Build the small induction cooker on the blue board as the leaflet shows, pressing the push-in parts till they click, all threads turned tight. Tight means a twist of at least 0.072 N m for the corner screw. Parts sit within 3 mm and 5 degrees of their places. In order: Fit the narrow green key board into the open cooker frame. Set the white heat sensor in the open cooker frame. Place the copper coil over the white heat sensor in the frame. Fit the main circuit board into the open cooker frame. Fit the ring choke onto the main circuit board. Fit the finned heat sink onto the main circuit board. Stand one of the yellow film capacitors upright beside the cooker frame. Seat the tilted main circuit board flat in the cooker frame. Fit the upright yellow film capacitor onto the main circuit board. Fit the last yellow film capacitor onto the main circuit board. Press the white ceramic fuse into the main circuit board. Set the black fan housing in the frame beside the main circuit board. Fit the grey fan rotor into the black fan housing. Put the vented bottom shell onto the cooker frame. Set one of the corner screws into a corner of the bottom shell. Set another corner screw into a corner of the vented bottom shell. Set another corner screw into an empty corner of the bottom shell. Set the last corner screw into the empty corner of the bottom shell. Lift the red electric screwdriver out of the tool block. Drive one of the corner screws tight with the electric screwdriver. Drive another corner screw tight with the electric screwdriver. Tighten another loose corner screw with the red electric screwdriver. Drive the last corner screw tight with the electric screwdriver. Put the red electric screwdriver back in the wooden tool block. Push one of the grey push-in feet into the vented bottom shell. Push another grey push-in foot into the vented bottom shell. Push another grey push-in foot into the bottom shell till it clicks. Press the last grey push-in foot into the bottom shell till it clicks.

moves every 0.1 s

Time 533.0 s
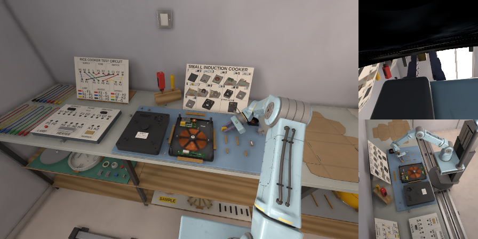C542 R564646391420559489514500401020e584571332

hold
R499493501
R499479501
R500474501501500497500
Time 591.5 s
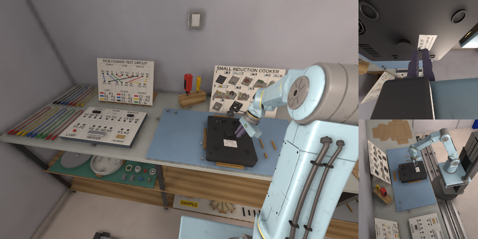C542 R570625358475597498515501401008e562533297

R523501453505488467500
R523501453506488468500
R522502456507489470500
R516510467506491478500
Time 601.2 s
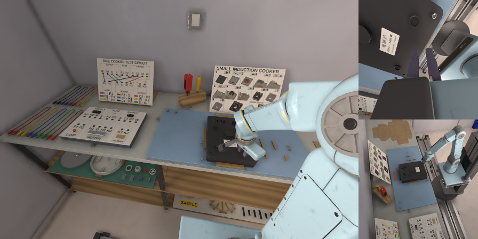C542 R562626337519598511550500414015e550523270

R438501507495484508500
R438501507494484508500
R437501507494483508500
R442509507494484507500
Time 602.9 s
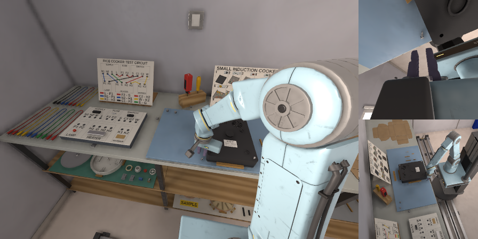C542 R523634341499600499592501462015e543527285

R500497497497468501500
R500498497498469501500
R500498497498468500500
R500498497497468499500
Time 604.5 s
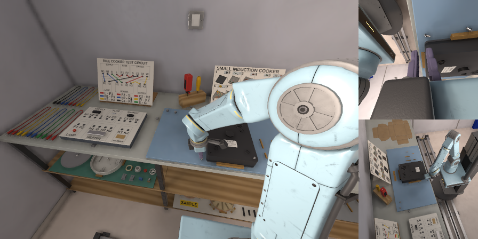C542 R523633335518598501499500600015e545527284

R500500497500468498500
R500501497501468498500
R501502497502468498500
R500503497502469498500
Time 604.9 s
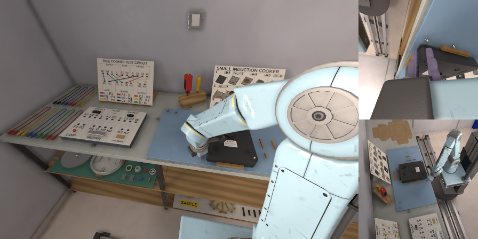C542 R523633334519598512451499587015e546525281

R500504497501471498500
R500507497501477498500
R500510498501485499500
R500507499501492500500
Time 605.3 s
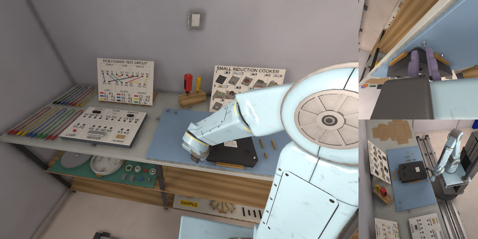C542 R523636333516597520424500565015e546525279

hold
hold
hold
R504502508492501505500
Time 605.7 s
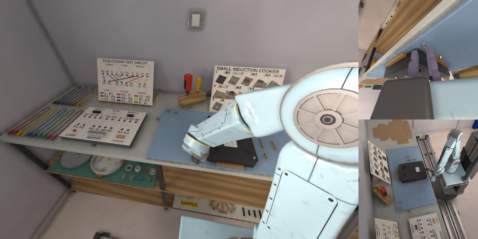C542 R523637333515597521422499563015e546525279

R508505516485501511500
R509514518486500512500
R505522511490500509500
R502523506
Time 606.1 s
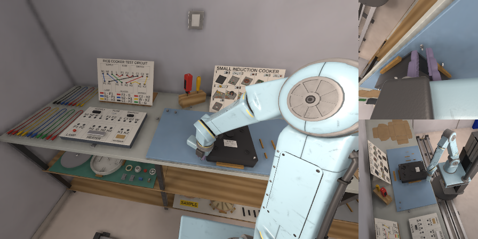C542 R526643339501600502422500563015e555530293

R501520503498500501485
R499512500
R499504501
hold
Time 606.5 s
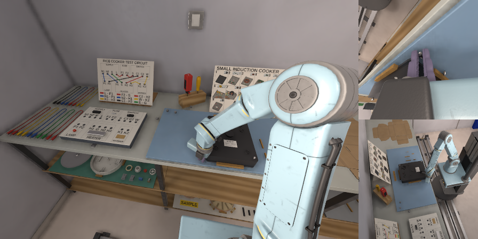C542 R526648340500600500422500563008e555533298

hold
hold
R500484500
R501467500500502500500
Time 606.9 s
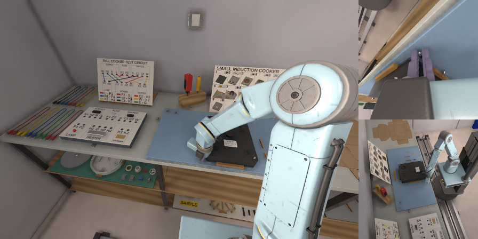C542 R526645340500600500422500563008e555532296

R506459500500510501500
R511460502500518501500
R516471502500526500500
R518486503499531500500
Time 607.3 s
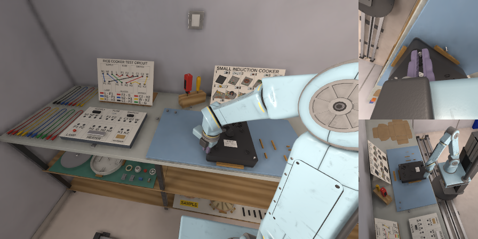C542 R531629340499600501441499581008e555526282

R520497504499533500500
R520499504500534500500
R519500504500534500500
R520500504500534500500
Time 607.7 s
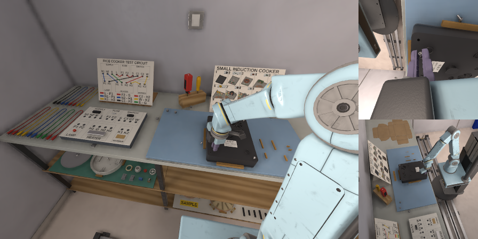C542 R540628342499600500489500599008e556525281

R520500504500533499500
R519500504500533499500
R519502504500533500500
R519504503500531500500
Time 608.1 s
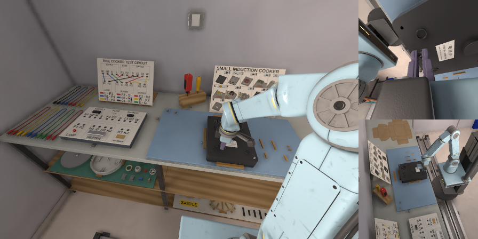C542 R548628344499600501540500592008e557526281

R515509503500525499500
R510512502500517499500
R504508501500508500500
R501502500
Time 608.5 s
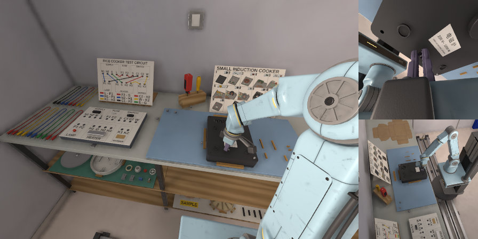C542 R553632345499600501563500577008e558527284

hold
R500500500500500500500
R500501500
R500506500
R500510500500500499511
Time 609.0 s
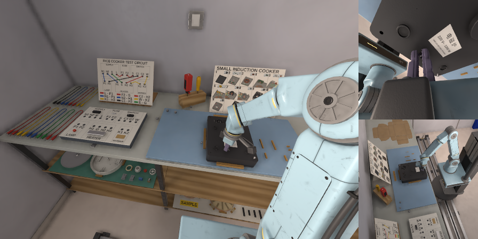C542 R553633345499600501563500577008e558527284

R500507500
hold
hold
hold
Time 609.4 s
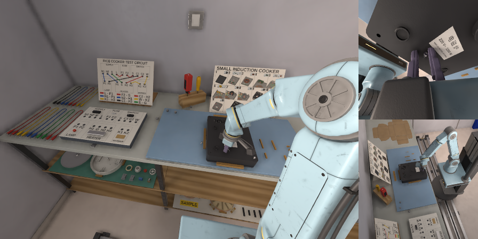C542 R553635345500600501564499577019e558527286

R498500499
R498500497499500499500
R499498498495500494500
R500496499489500488500
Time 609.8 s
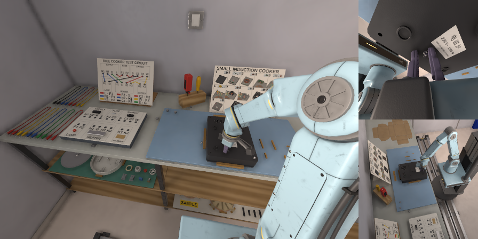C542 R553635344504600498564499577019e557527286

R500496499484500481500
R501497499481500476500
R501498500479499473500
R501498500478500473500
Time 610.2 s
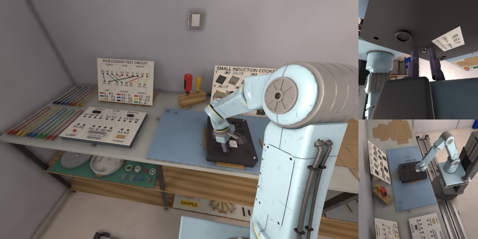C542 R553633343536589472563500578019e549533299

R500498499478500473500
R500498499479500474500
R500499499483500479500
R500499499487500484500
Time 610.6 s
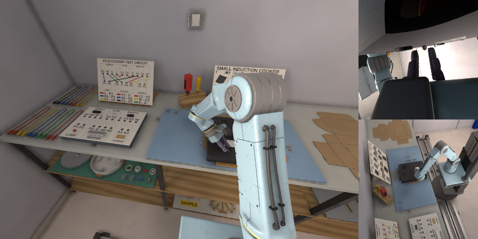C542 R553633343563559449564499577019e539544314

R500500500493500491500
hold
hold
hold
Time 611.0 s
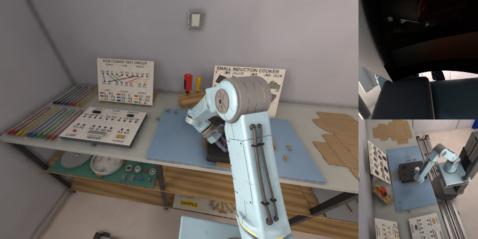C542 R553633343567551446563499577019e536547317

R502500501499505500497
R503500502499510500500
R503502503499510501500
R502503502499508501484
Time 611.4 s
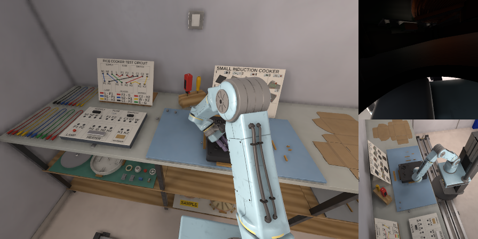C542 R554633344560550438572500570016e537549320

R502503501500505500500
hold
R501501501500500500500
hold
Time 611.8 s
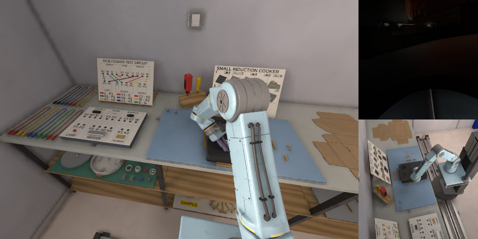C542 R555633344557550435575501566008e538550321

hold
R498492499504501504500
R495484499509503508500
R491485497516505513500
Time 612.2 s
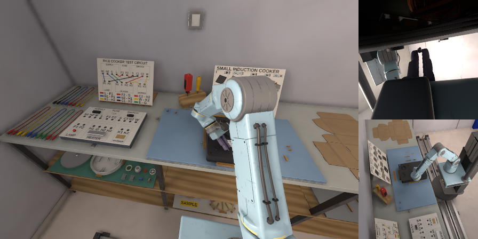C542 R554630344553557437576501565008e540546317

R487492497521507517500
R486496497524508518500
R485498497525508518500
R485499497526508517500
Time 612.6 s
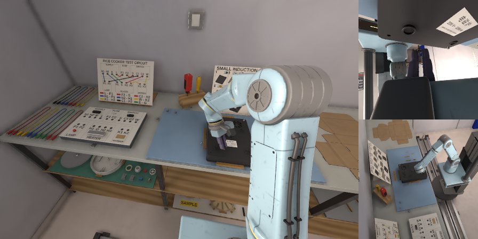C542 R548628342528586458583500556008e547534301

R485499497527509517500
R485500497527509516500
R485501497527508515500
R486501497527508513500
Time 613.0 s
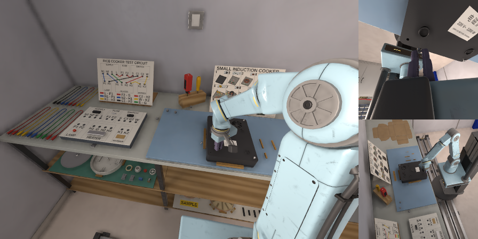C542 R541628341502600495589500545008e550526281

R486502497526508512500
R489505497521506510500
R493509498515504506500
R497507499508502503500
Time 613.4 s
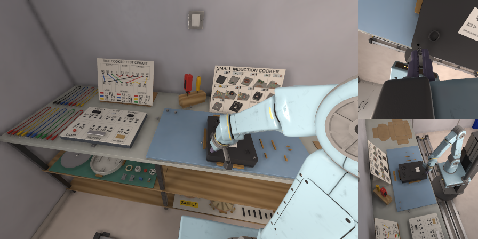C542 R536630340489596527593500536008e550523270

hold
R500500500
hold
hold
R500502501
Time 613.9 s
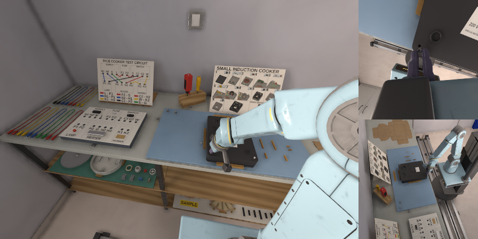C542 R536630340488595529593500536008e550523270

R499504502
R499504501
hold
hold
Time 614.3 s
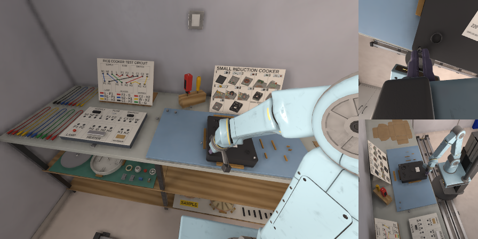C542 R535632340488595529593500536008e550523271

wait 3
R500502500
R500504500
R500505500
R500505500
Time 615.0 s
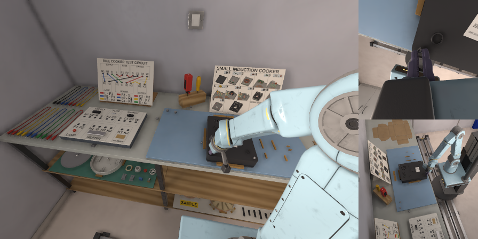C542 R535633340488595529593500536008e550523273

R500505500
R500500500
hold
R501498500
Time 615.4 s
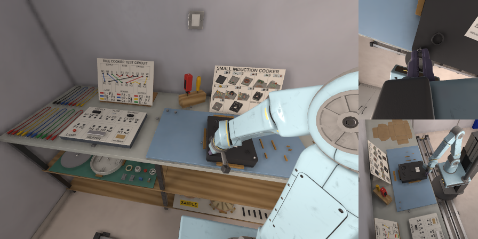C542 R535633341488595529593500536008e550523273

hold
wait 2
R500501501
hold
R499501501
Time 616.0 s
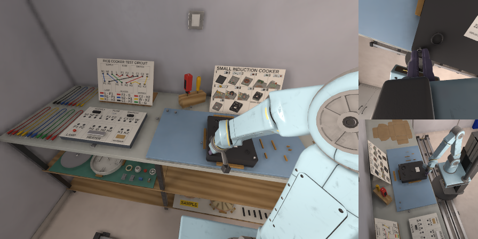C542 R535633341488595529593500536008e550523273

R499501500
R499502499
R500502498
hold
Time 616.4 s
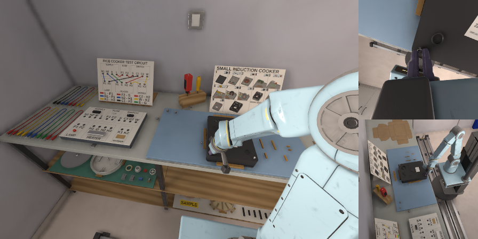C542 R535634340488595529593500536008e550523273

R501502499
R502500500
R502500501
hold
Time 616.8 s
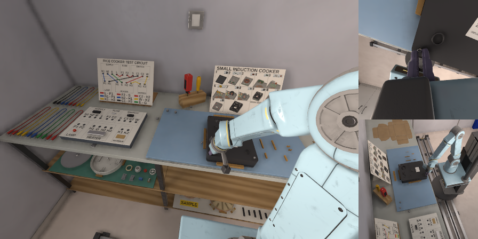C542 R536634340488595529593501536008e551523273

R501500502
hold
R500500501
hold
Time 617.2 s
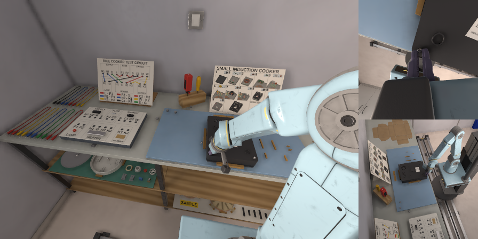C542 R535634341488595529593501536008e550523274

R501500500
hold
hold
R501500500500500500510
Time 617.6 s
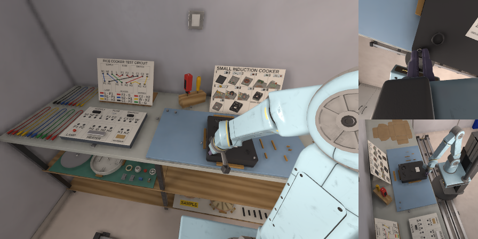C542 R535634341488595529593501536008e550523274

R501500500500500500507
hold
hold
R500500500
